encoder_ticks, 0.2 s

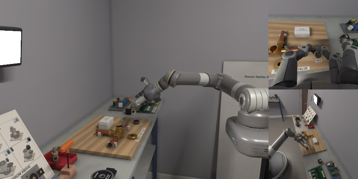R joints 86 88 101 129 77 -85 -5, 646 -197 1018, 76 -20 -61, -22 -97 5, 6, tips 0 -15 175, 30 95 176, 0 14 177, -30 95 176. Torso joints 725. Base. Camera 443 1036 1379, 16 -96 -21, -99 -16 -1
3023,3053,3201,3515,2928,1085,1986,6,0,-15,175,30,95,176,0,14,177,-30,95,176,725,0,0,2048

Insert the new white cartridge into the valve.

2950,3010,3199,3518,2949,1032,2084,0,0,12,160,30,94,177,0,-27,152,-30,95,177,723,0,0,2048
